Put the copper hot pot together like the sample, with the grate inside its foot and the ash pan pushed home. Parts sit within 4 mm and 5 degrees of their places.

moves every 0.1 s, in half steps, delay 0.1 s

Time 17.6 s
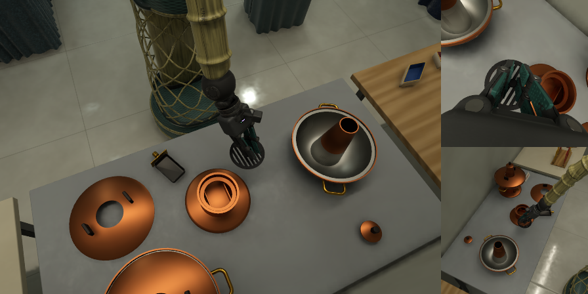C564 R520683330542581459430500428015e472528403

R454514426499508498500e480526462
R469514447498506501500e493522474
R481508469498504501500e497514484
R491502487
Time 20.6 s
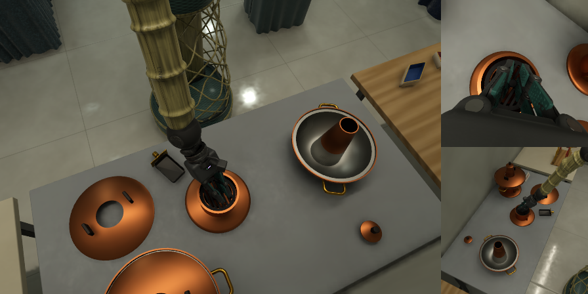C564 R501696306540581457427500432029e457542383

R498500501
hold
hold
R495478507
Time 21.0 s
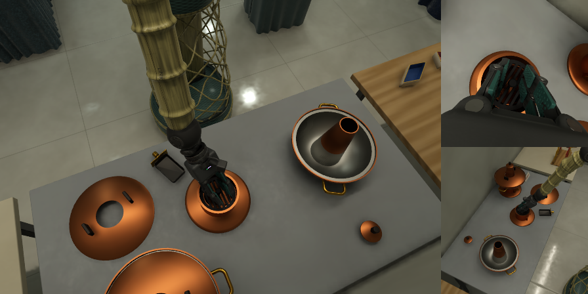C564 R500696306540581457427500432032e457542383

R488458513501498502504
R477454520503498503500
R466468528504498505512
R445488537508496506500e436468500
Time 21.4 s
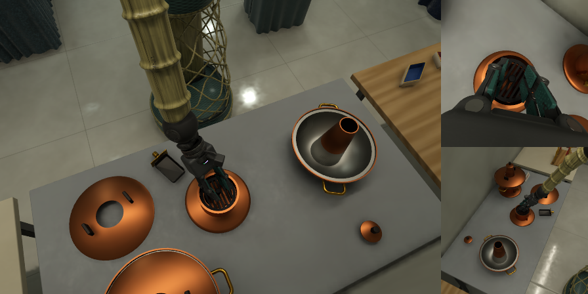C564 R497688309539582458427500431039e451534386

R426504552509496508510e443474499
R412514561508496506500e463478503
R411518565507496508510e471484504
R414522565508496509500e487488506
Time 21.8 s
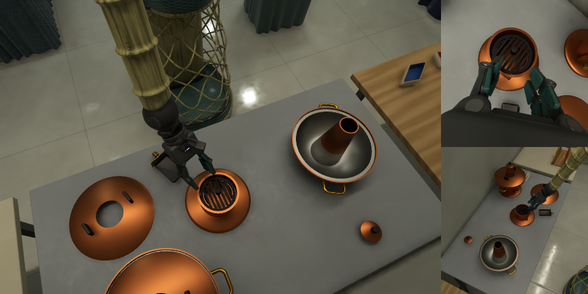C564 R480689320537586464429500429058e442528387

R412524564508496509506e505492509
R411524562508496509500e497494505
R412522564508496509500e483496499
R414522562509496508500e476498494
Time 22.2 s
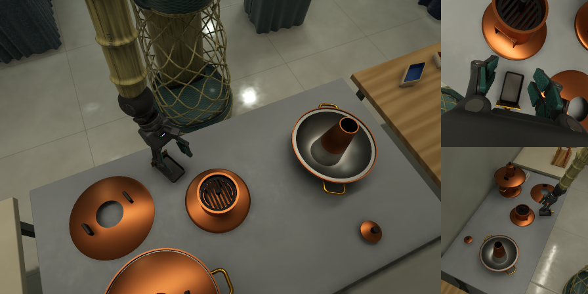C564 R461694334532590469432500427070e441527388

R420520557508496506500e478500493
R439516543505496506500e482502495
R460510527504498505500e489502496
R481504514e504502499
